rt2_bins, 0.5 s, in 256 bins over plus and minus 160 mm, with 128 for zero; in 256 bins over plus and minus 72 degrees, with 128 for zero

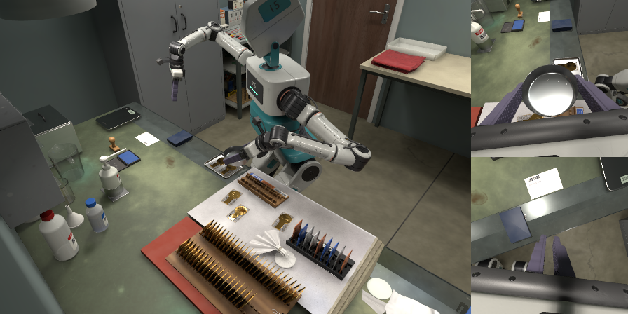R 486 -292 178, 20 -2 -98, -1 -100 2, 15. L 329 270 156, 42 -64 -64, -84 -54 0, 104. Base. Camera 637 1280 942, -23 -76 -60, -95 31 -3

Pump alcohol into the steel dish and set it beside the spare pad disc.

0 128 127 128 128 128 128 225 128 128 128 128 128 128 67 62 137 101
